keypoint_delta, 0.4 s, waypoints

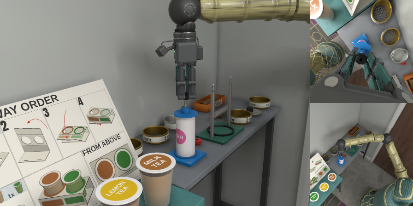R 82 244 852, 1 100 -1, -5 1 100, 28. Camera 462, -1 31 95, 100 4 0

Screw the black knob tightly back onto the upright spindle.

R499508500500499505500499496
